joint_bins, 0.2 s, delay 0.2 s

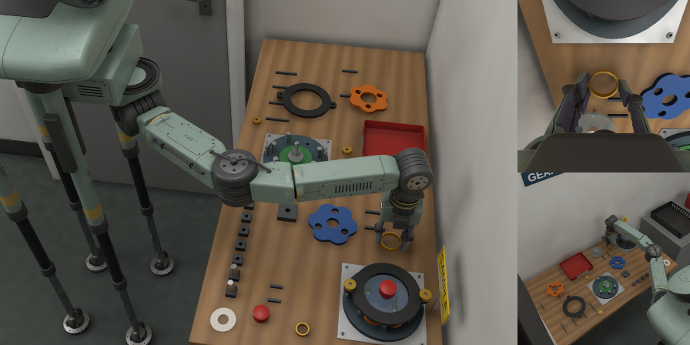R joints 43 96 -88 56 -86 95 -77, 868 -175 41, 0 0 -100, -100 1 0, 48. Torso joints 592. Base. Camera 666 -957 1140, -10 65 -76, 99 15 0

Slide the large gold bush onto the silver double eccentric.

128 128 128 128 128 128 128 77 128 128 128 128
